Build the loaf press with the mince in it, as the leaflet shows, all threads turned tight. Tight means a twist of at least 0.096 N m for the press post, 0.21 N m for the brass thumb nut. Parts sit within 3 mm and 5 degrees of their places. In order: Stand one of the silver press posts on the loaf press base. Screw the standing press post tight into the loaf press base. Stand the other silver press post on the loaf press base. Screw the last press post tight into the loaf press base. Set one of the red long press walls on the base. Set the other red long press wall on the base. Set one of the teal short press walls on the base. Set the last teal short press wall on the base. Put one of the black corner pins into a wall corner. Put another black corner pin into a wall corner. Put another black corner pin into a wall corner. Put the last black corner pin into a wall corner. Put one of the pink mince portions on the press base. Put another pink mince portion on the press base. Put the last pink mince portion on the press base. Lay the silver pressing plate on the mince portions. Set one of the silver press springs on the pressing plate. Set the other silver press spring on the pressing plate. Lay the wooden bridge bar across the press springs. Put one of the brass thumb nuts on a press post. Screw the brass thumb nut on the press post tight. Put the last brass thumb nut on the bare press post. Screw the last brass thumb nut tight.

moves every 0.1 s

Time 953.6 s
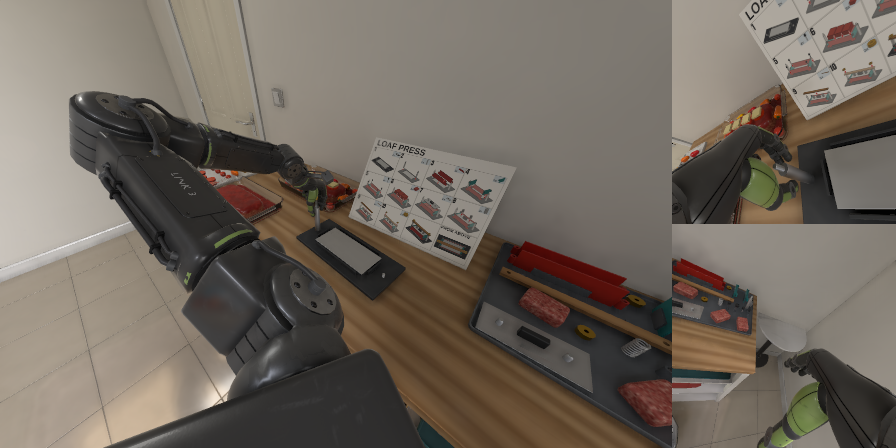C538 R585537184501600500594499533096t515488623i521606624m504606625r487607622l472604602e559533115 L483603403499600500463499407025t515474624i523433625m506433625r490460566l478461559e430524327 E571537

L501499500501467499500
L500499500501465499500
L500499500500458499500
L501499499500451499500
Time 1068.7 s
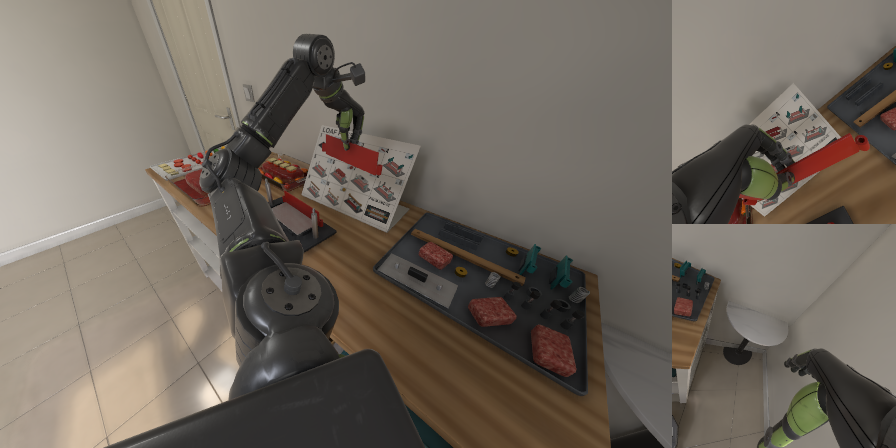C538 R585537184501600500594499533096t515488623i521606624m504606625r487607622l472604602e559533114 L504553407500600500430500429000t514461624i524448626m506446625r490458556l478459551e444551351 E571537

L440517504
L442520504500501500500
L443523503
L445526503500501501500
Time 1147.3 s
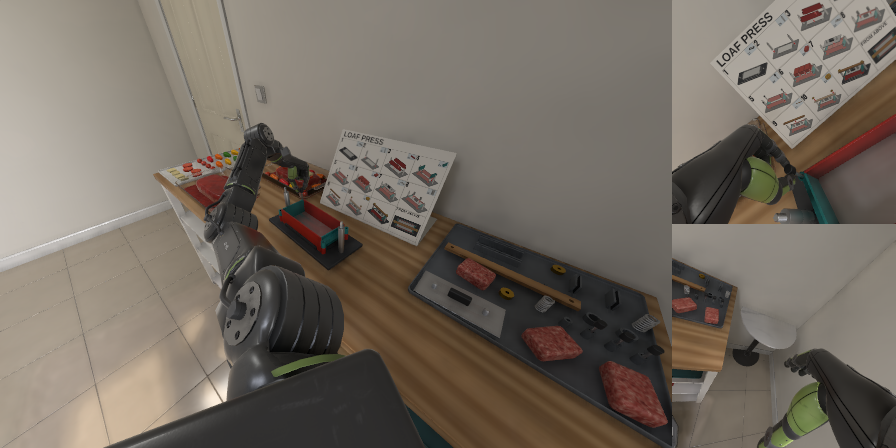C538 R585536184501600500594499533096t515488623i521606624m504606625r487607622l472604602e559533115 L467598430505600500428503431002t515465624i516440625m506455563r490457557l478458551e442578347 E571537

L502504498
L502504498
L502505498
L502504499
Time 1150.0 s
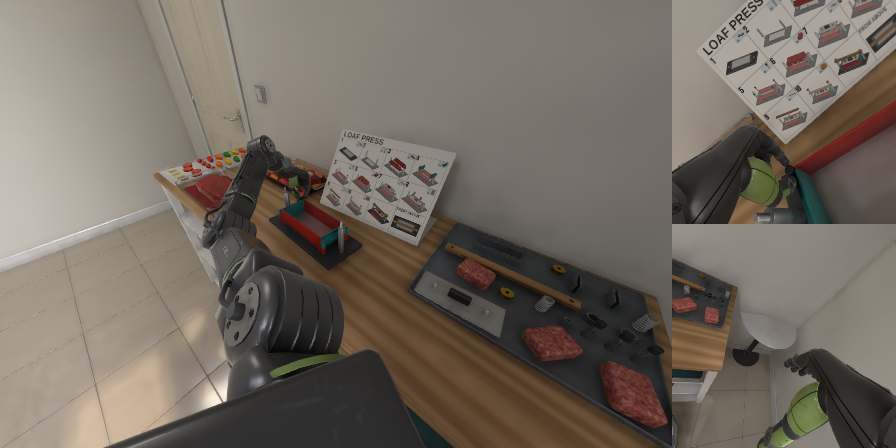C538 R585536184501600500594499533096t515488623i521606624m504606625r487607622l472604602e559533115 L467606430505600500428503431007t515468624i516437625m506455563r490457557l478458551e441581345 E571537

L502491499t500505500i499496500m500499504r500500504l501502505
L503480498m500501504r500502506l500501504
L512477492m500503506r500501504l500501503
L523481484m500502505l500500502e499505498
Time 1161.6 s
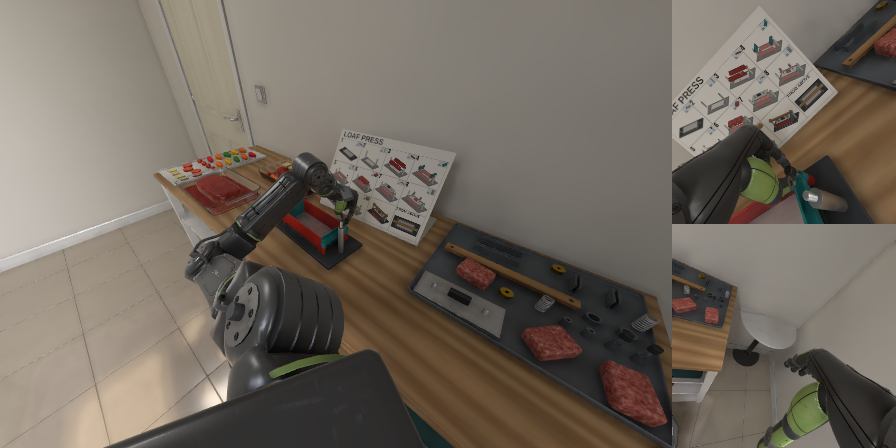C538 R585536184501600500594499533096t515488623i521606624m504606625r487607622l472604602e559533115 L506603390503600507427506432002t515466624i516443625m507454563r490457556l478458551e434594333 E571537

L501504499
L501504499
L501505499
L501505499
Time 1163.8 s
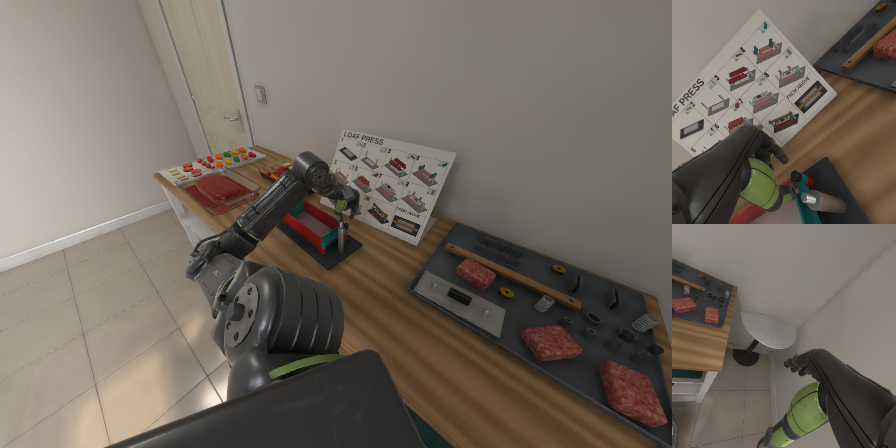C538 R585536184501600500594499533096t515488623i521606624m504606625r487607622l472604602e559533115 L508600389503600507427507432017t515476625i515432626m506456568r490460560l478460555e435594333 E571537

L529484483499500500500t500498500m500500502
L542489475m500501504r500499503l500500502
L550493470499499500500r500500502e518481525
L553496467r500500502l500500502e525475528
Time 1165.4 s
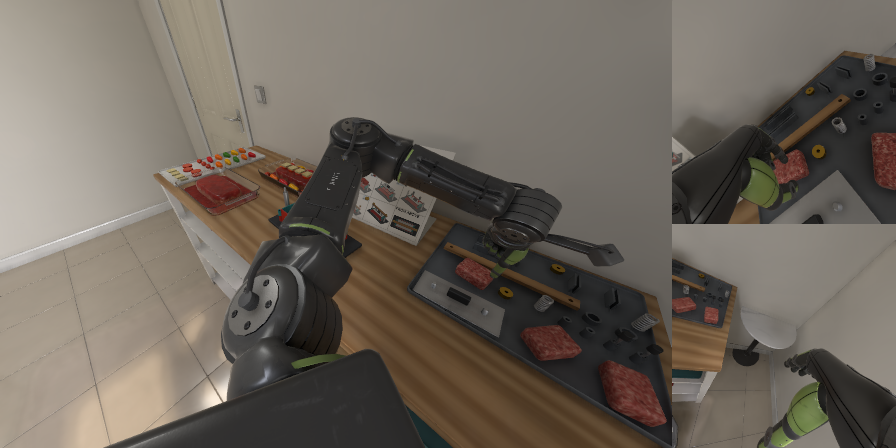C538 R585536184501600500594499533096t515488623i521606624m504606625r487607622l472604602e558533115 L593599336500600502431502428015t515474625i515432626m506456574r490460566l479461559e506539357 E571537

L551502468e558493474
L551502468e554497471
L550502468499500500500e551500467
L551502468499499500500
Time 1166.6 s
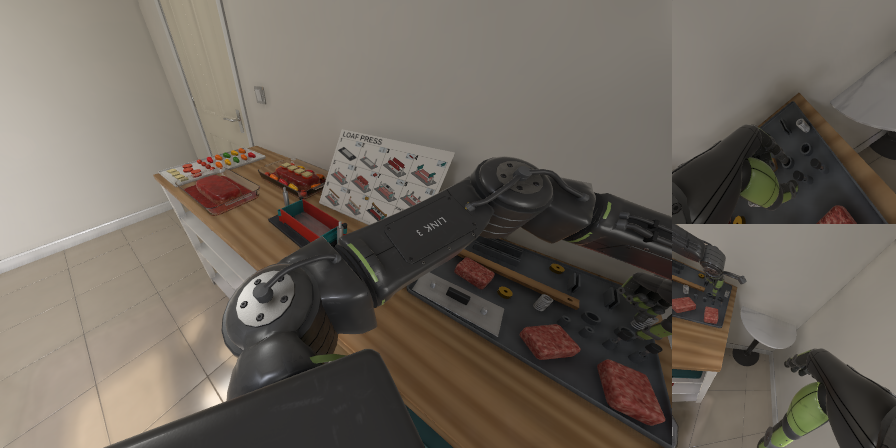C538 R584536184500600500594499533096t515488623i521606624m504606625r487607622l472604602e558532115 L641602306500600500433500426015t515474625i515432626m506456574r490460566l479461559e554543320 E571537

hold
hold
L499508501500499500500
L498517501500498500500t500495500i500507500
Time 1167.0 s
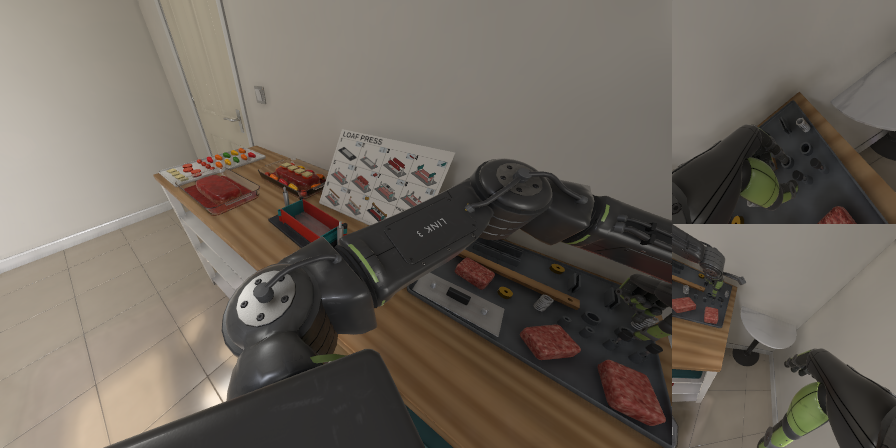C538 R584536184500600500594499533096t515488623i521606624m504606625r487607622l472604602e558533115 L641605307500600500433500425014t515474625i515432626m506456574r490460566l479461559e554544320 E571537

L497520501
L498516501t500495500i501507500
L499509501t500495500i501507500
Lt500495500i501507500
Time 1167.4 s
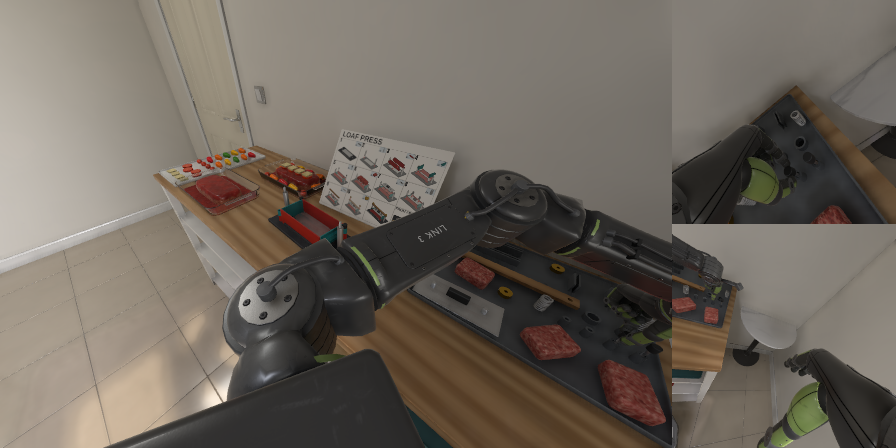C538 R584536184500600500594500533096t515488623i521606624m504606625r487607622l472604602e558533115 L640611307500600500434500425004t515468625i516441626m506456574r490460566l479461559e554548320 E571537

Lt499498500
Lt500494498i501508497m500500499
Lt501487495i502513494m500500497r500500497l500500498
Lt502481493i503517492
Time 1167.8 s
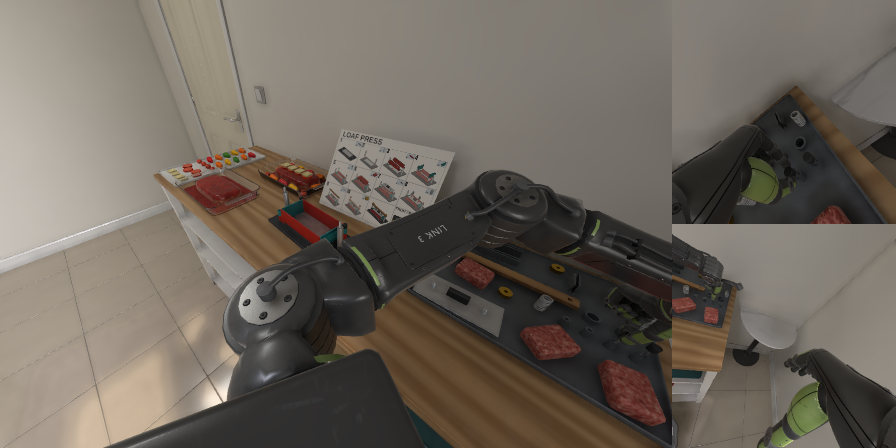C538 R584536184500600500594499533096t515488623i521606624m504606625r487607622l472604602e558533115 L641611307500600500434500425002t515467624i516443625m506456573r490460564l479461558e555548320 E571537

Li503516493m500500497r500500497l501500497
Li503517493m500500497r500500497e501506501
Lm500500497l501499497e500513504
L498500501t503483494m500500497r500500497e500518505
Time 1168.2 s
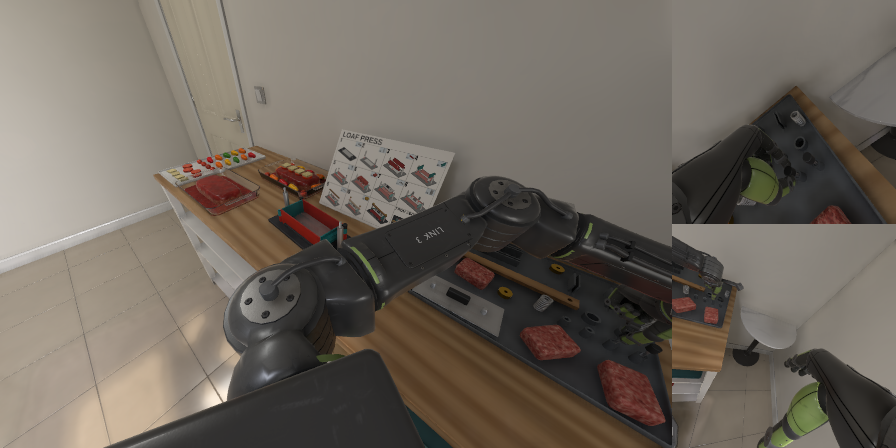C538 R584536184500600500594499533096t515488623i521606624m504606625r487607622l472604602e558533115 L641611307500600500434500425002t515466624i517443625m506456569r490460561l479460555e554550321 E571537

Le500518504
Lm500500497r500499497l500500498e500519503
hold
Lm500500497r500499498l500500498
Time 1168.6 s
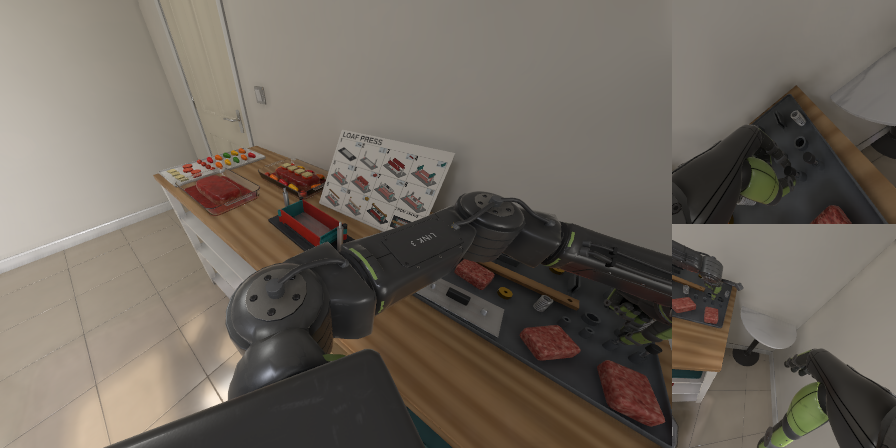C538 R584537184500600500594499533096t515488623i521606624m504606625r487607622l472604602e558533115 L640611307500600500434500425002t515466624i517443625m506456566r490459558l479460553e554557322 E571537

hold
Lm500499498r499499498l500499499
hold
hold
L499493500m500500499r500499499l500499499
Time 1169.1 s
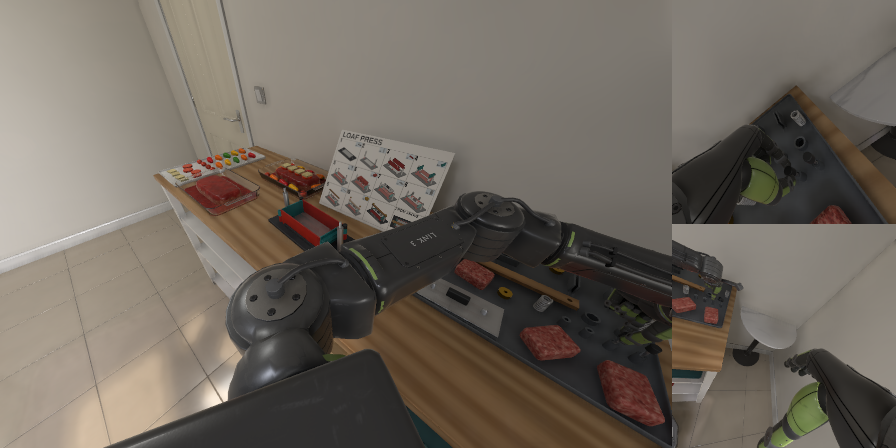C538 R584537184500600500594499533096t515488623i521606624m504606625r487607622l472604602e558533115 L640611307500600500434500425002t515466624i517443625m506455564r490458556l478459551e554557323 E571537

L499483500500499500500
L496473502
L492467504
L481468511
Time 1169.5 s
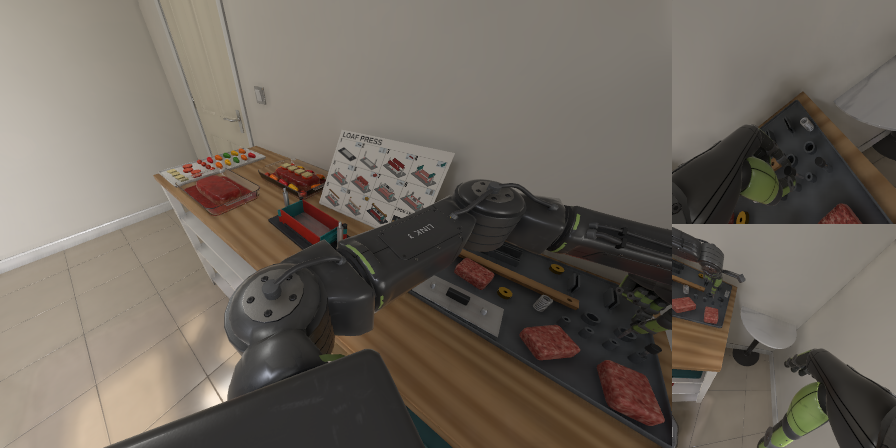C538 R584537184500600500594500533096t515488623i521606624m504606625r487607622l472604602e558533115 L638600308500600500434500425002t515466624i517443625m507455563r490457556l478458551e553553324 E571537

L466474521
L454481528499501500500
L447485531
L444488531t504483494
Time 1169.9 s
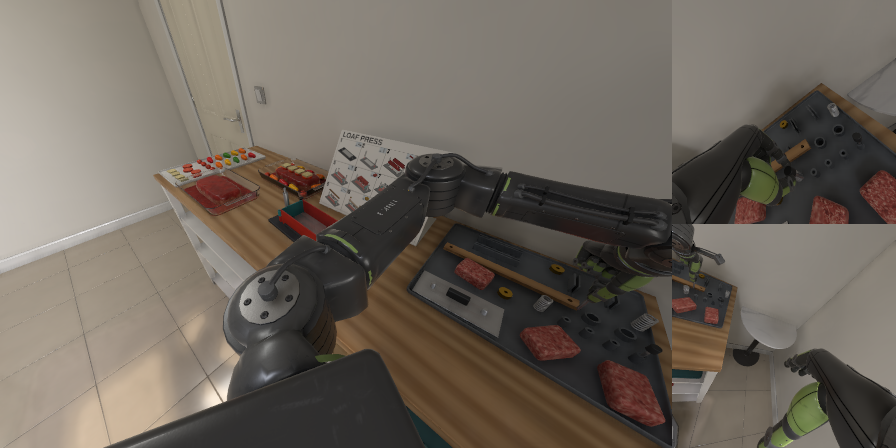C538 R584537184500600500594499533096t515488623i521606624m504606625r487607622l472604602e558533115 L622593318501600500434500425002t515466624i517443625m507455563r490457556l478458551e539549341 E571537

L445490531500501501500
L445492531e450498533
L445494531500501501500e445498530
L444494531
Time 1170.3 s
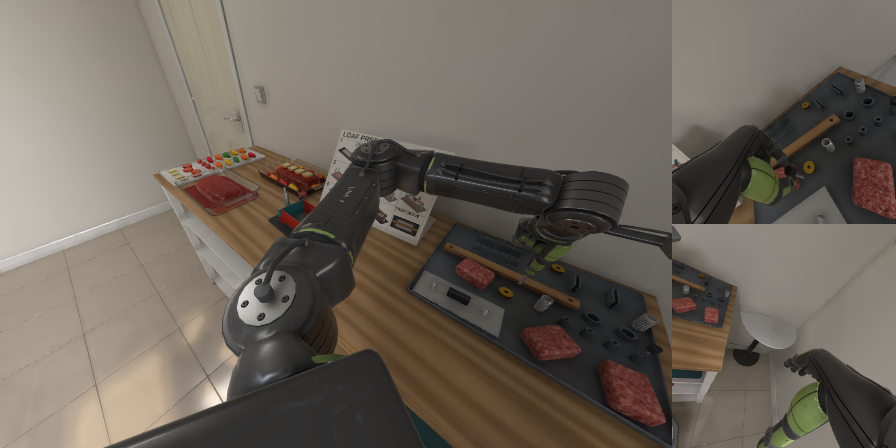C538 R585536184500600500594500533096t515488623i521606624m504606625r487607622l472604602e558533115 L595589332501600500433501426002t517466624i517443625m507455563r490457556l478458551e517548355 E571537

L444495532
L444495532499501501500
L445496531
L445495531500501500500
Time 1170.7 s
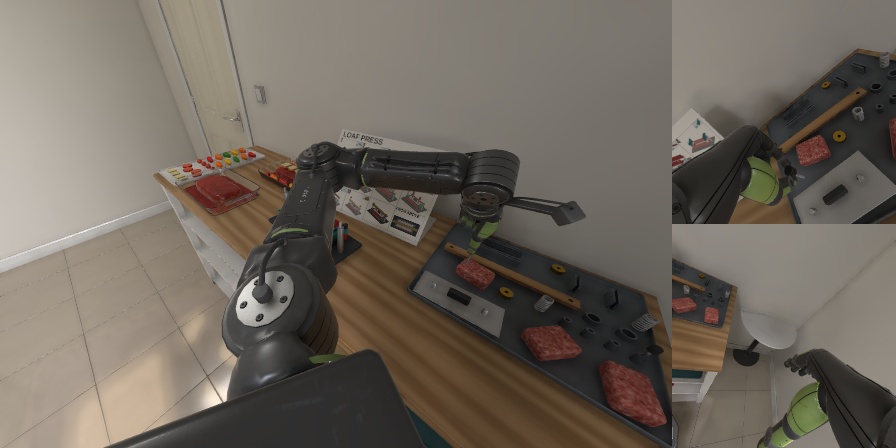C538 R585536184500600500594499533096t515488623i521606624m504606625r487607622l472604602e558533115 L572587345500600500432500427002t517466624i517443625m507455563r490457556l478458551e491552362 E571537

L445496531
L445496531500501501500
L445497531
L446497531
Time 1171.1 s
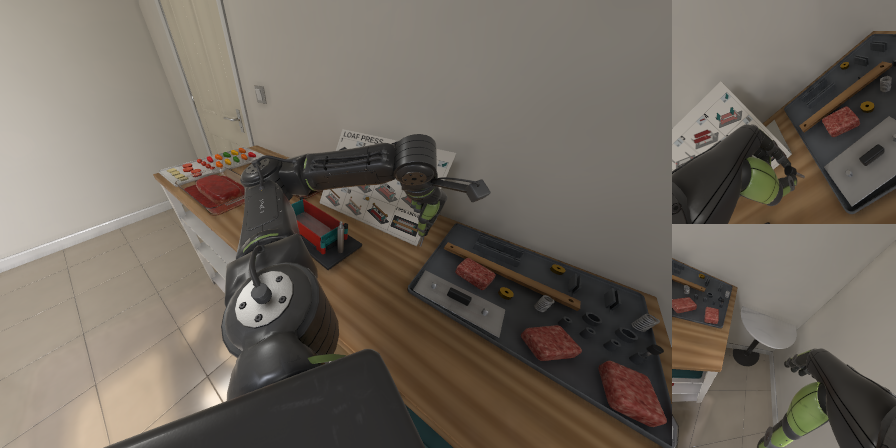C538 R585536184500600500594499533096t515488623i521606624m504606625r487607622l472604602e559533115 L548586359500600500431500428002t517466624i517443625m507455563r490457556l478458551e462558359 E571537

L445498531e445520477
L446498530500501501500e449522474
L446498531e456521472
L446498531
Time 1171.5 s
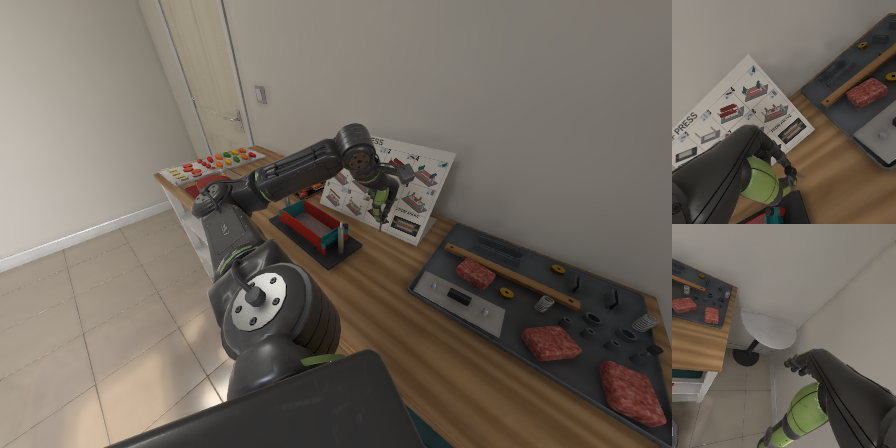C538 R585536184501600500594499533096t515488623i521606624m504606625r487607622l472604602e559533115 L525586372500600499430500428002t517466624i517443625m507455563r490457556l478458551e440567348 E571537

L446500531500501501500
L446499531
L446499531e480515477
L447500530
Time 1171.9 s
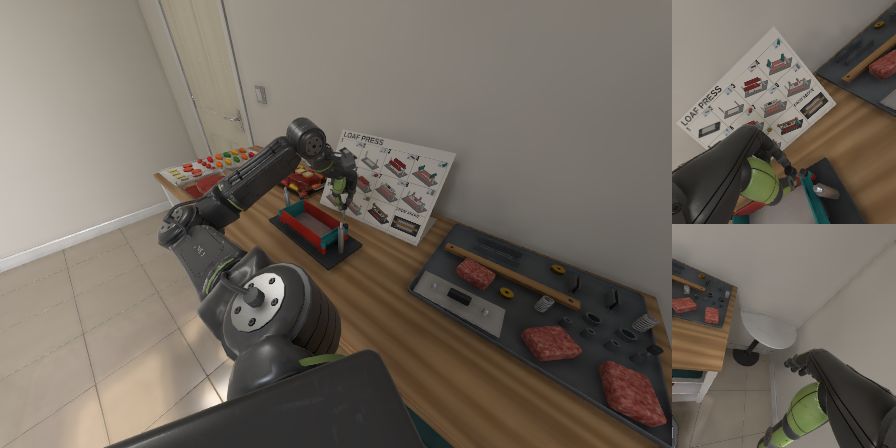C538 R585536184501600500594499533096t515488623i521606624m504606625r487607622l472604602e559533115 L502586386501600499429500429002t517466624i517443625m507455563r490457556l478458551e428573336 E571537

L447501531501501501500
L446501531
L447501530500501501500e495505492
L447502530
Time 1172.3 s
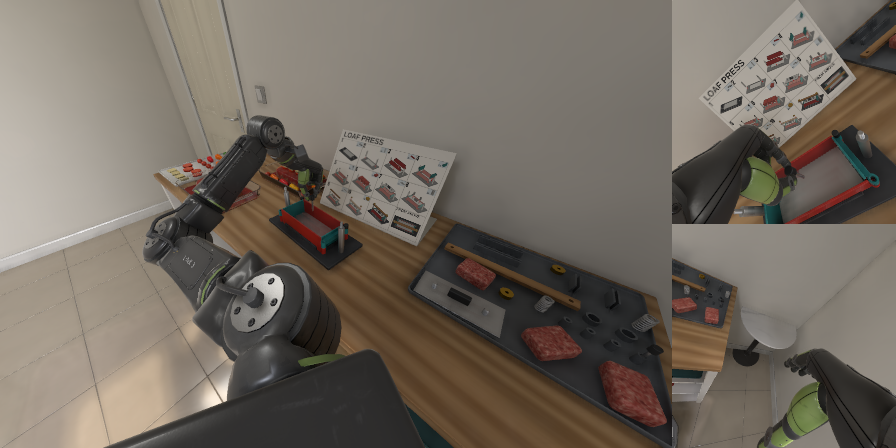C538 R585536184501600500594499533096t515488623i521606624m504606625r487607622l472604602e559533115 L478586399501600499428500430002t517466624i517443625m507455563r490457556l478458551e424576331 E571537

L447504530500501501500
L448505530
L450507529
L461510522501501501500
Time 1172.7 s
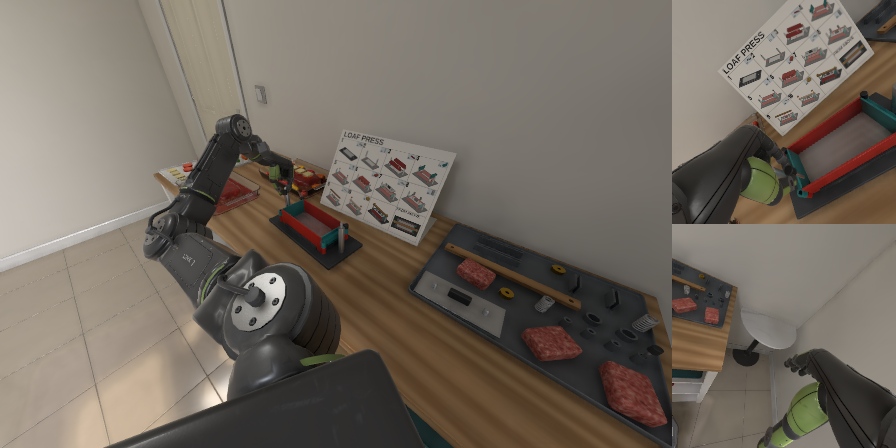C538 R585536184501600500594499533096t515488623i521606624m504606625r487607622l472604602e559533115 L455590412501600499428500431002t517466624i517443625m507455563r490457556l478458551e424574331 E571537

L475514515
L487512508
L496505502500500501500
hold
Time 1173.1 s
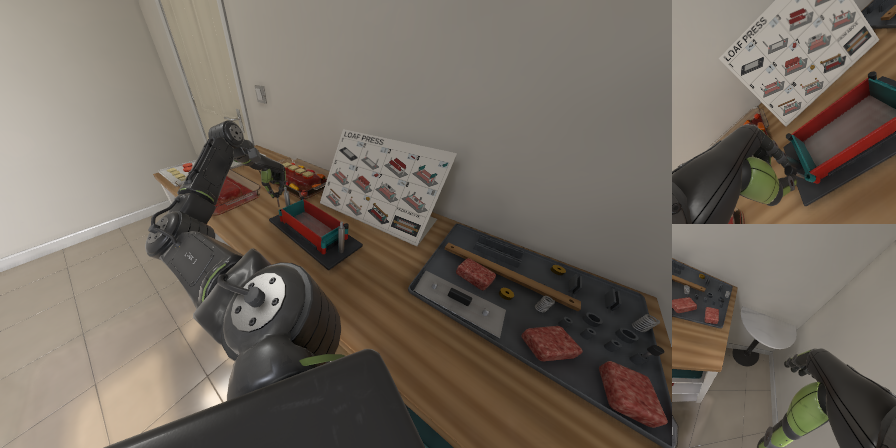C538 R585536184501600500594499533096t515488623i521606624m504606625r487607622l472604602e559533115 L450594415501600500427500431002t517466624i517443625m507455563r490457556l478458551e425574332 E571537

L502498499
Lt501483494
hold
hold
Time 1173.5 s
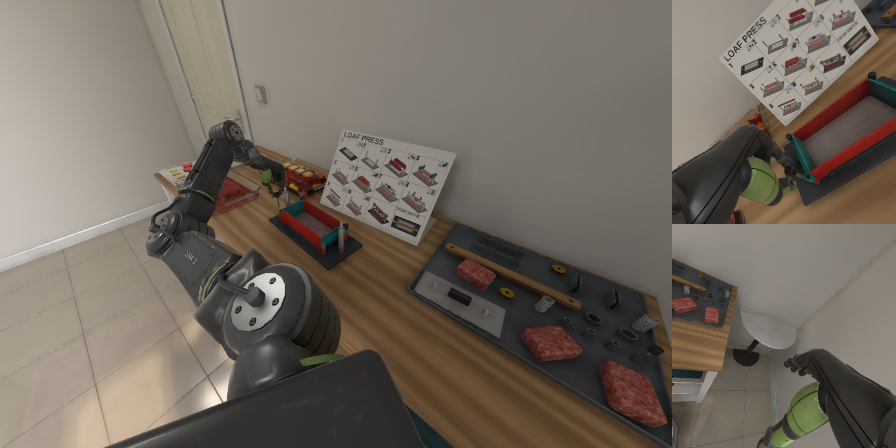C538 R585536184501600500594499533096t515488623i521606624m504606625r487607622l472604602e559533115 L450594415500600500427500431002t516466624i517443625m507455563r490457556l478458551e425574332 E571537

L504498500
hold
hold
hold
L501499499
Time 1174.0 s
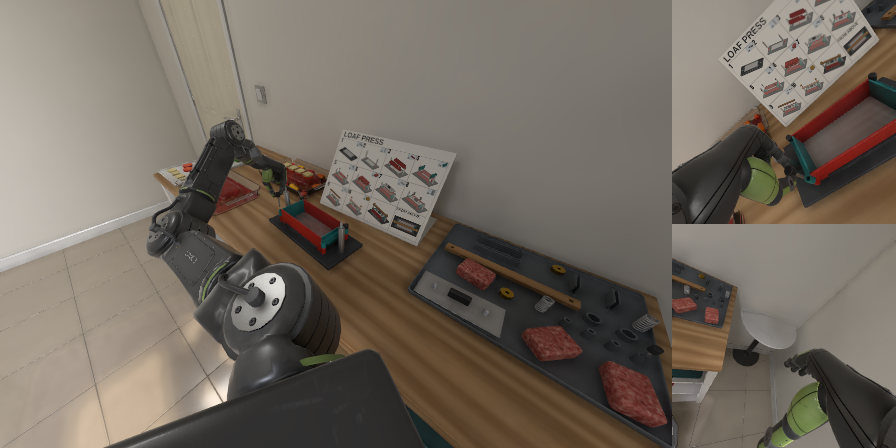C538 R585536184501600500594499533096t515488623i521606624m504606625r487607622l472604602e559533115 L451594415500600500427500431002t516466624i517443625m507455563r490457556l478458551e425574332 E571537

L501501499500500498500
L501502498500500497500
L501503499
L501504499
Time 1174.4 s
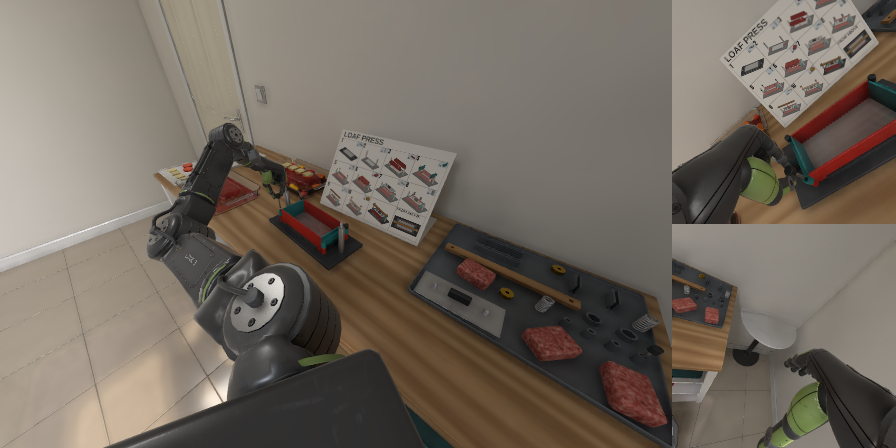C538 R585536184501600500594499533096t515488623i521606624m504606625r487607622l472604602e559533115 L451595415503600500427502431002t516466624i517443625m507455563r490457556l478458551e425575332 E571537

L501505499
L501505499
L501504500
L502504499
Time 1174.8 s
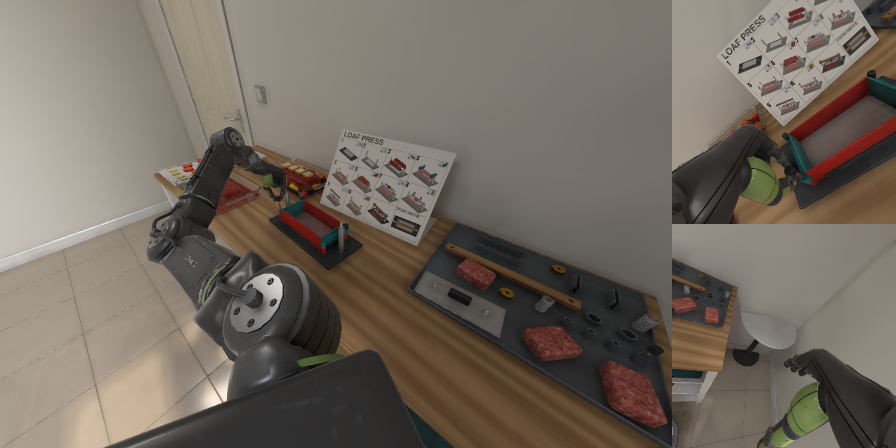C538 R585536184501600500594499533096t515488623i521606624m504606625r487607622l472604602e559533115 L451597415503600500427502431002t516466624i517443625m507455563r490457556l478458551e425576331 E571537

L502505499
L502505498e501506500
L502504498
L502504498
